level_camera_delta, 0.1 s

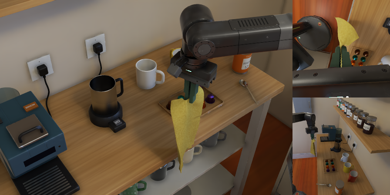R 115 655 722, 0 100 0, -83 0 55, 3. Camera 1774, 0 67 74, 100 1 0

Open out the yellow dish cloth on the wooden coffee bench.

R508510499500529500497
